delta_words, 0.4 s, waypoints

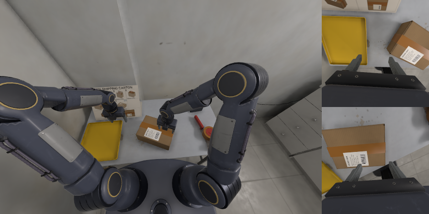R 35 647 314, 0 100 0, 94 1 -33, 80. L -276 615 362, 0 100 0, 100 0 4, 80. Base. Camera 867, 0 79 61, 100 0 0

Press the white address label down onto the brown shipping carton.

R right 2 up 2 tipaway 0 L left 1 tipaway 0 B501500500
